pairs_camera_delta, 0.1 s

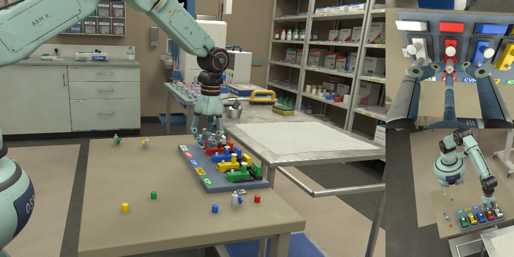R 44 39 997, -6 95 30, -21 28 -94, 19, tips 0 -20 146, 16 10 146, -13 7 146. Base. Camera 374, 4 -96 -28

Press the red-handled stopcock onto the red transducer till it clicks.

position x=+0 y=+0 z=+0 grip=+4 thumb thumb_x=+0 thumb_y=-1 thumb_z=+0 index index_x=+1 index_y=+0 index_z=+0 middle middle_x=-4 middle_y=+2 middle_z=+0 | base forward=+0 left=+0 turn_left=+0.0
